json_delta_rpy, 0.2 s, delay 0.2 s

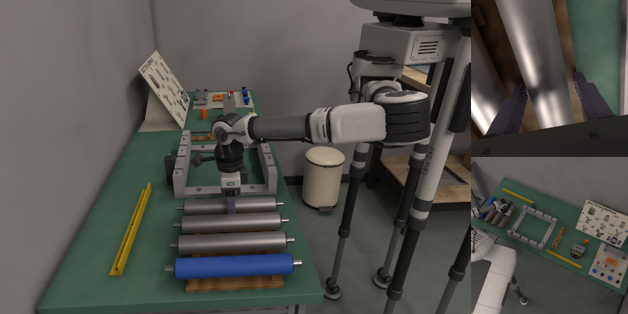R 686 93 30, 0 0 -100, -21 -98 0, 57. Base. Camera 846 779 553, -22 -86 -47, -97 25 -1

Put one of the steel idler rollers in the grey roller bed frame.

{"arm": {"rotation": {"roll": 0.0, "pitch": 0.1, "yaw": 0.0}, "grip": 0.17}}
